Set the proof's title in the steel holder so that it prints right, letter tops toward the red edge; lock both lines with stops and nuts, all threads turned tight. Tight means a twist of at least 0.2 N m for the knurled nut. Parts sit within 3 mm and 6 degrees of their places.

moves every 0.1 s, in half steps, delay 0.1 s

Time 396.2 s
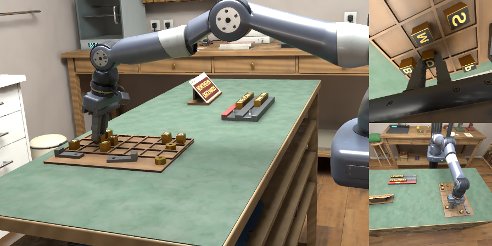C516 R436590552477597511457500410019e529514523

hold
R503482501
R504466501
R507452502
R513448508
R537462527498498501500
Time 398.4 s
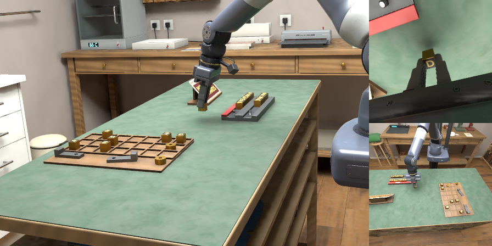C516 R509587605476597508464499407019e567478551

R502520499
R502510499
hold
R500500500
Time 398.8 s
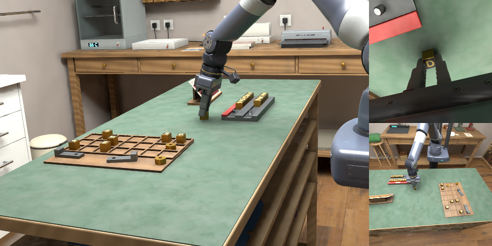C516 R509591605476597509464499407019e566480553

hold
R501498497
hold
R501498497500500500513
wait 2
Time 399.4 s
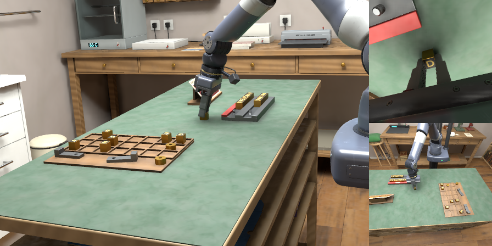C516 R509592605476597509464500407023e566480552

hold
R502496499500500500503
R502486499
R502476499
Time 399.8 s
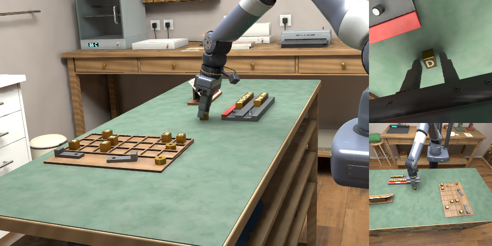C516 R509591605476597509464500407035e566480552

R502468499500496500500
R502468499499490498500
R501480497499472496500
R501494496499450492500
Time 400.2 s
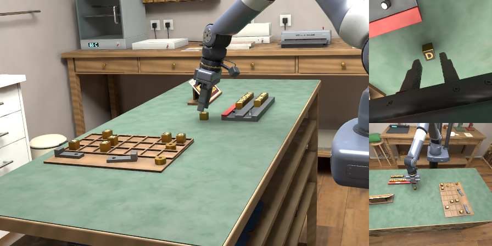C516 R509586605476597508467500406035e568478551

R502500495499434490500
R502500493500424487500
R502500495502420489500
R502500495502420489500
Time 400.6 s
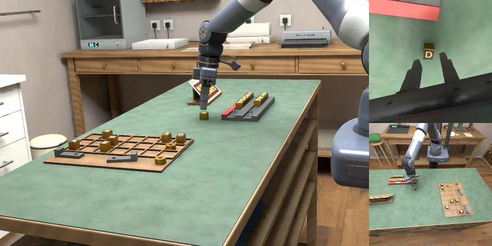C516 R509585604484599497521500402035e565482554

R503498497504420488500
R504498499507422489500
R502498499510426492500
R502500499509432495500
